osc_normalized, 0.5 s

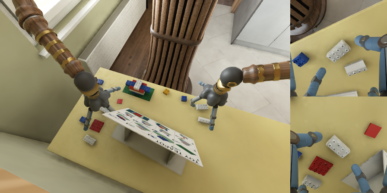R 584 -239 749, 0 0 -100, 20 98 0, 106, tips 0 -63 179, 146 0 157, 0 63 179, -146 0 158. L 359 305 749, 0 0 -100, -36 93 0, 105, tips 0 62 179, 143 0 160, 0 -62 178, -144 0 160. Base. Camera 785 94 1493, -43 -16 -89, -35 94 0

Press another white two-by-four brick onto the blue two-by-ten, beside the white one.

[-0.007, -0.010, -0.151, 0.000, 0.000, 0.000, 0.16, 0.000, 0.079, 0.000, 0.000, 0.000, 0.000, 0.000, -0.078, 0.001, 0.000, 0.000, 0.000, 0.000, 0.000, 0.000, 0.000, 0.000, 0.000, -0.07, 0.000, 0.000, 0.000, 0.000, 0.000, 0.000, 0.000, 0.000, 0.000, 0.000, 0.000, 0.000, 0.000, 0.000, 0.000]
